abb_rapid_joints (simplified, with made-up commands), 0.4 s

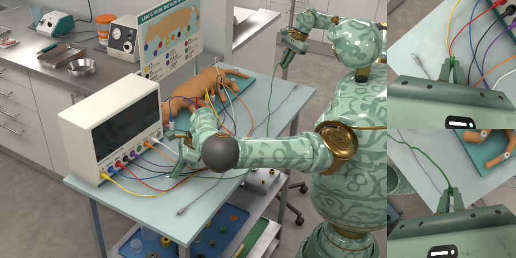R joints 122 82 -107 102 -101 90 -77, 473 -416 139, 26 29 -92, 92 -37 14, 11. L joints 124 53 -127 116 -139 93 -106, 506 342 71, 33 35 -88, 61 -78 -8, 10. Torso joints 310. Base. Camera -141 1184 1003, 46 -67 -58, -83 -55 -2
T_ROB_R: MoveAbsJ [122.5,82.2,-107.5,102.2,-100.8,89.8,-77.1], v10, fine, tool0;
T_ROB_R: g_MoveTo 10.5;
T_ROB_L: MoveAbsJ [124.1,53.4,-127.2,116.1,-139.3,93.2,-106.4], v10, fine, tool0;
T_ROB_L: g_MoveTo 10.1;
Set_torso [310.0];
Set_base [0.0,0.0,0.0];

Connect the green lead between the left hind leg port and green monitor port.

T_ROB_R: MoveAbsJ [115.1,81.0,-105.2,95.9,-80.9,71.5,-74.3], v150, fine, tool0;
T_ROB_R: g_MoveTo 0.0;
T_ROB_L: MoveAbsJ [122.2,51.2,-125.2,110.0,-135.0,82.9,-120.7], v150, fine, tool0;
T_ROB_L: g_MoveTo 0.1;
